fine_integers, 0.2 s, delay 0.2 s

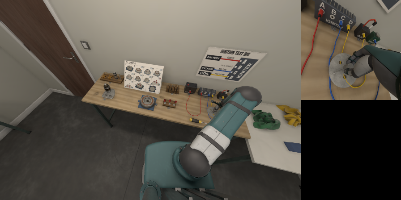R 510 -439 35, -11 11 -99, 69 -71 -16, 16, tips 15 33 124, 24 63 125, 6 67 125. Base. Head 1 54. Camera 13 174 876, 59 1 -81, 2 -100 0
50971,-43896,3529,-27716,-11302,906,1642,1508,3329,12435,2375,6289,12522,613,6655,12547,0,0,0,170,9425

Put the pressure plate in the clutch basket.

50990,-43891,6216,-27711,-11307,898,113,1570,4994,11817,2273,5495,12272,631,5651,12130,-15,0,1,148,9413
